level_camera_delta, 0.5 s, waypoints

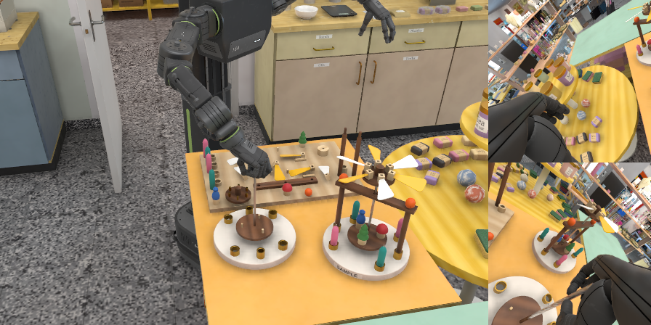R 23 696 968, 0 100 0, 97 0 -26, 2, tips 14 29 90, 15 49 91, 5 38 53, -9 35 47, -18 35 42. L 422 509 1499, 0 100 0, -74 0 67, 81, tips 13 10 103, 18 -89 104, 3 -90 105, -11 -90 102, -24 -88 86. Base. Camera 909, 0 56 83, 100 1 0

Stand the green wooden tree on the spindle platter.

R500487499500500500504t500498500i499502500m500499507r500499506l500499504 L500500501500500500500 B500500500
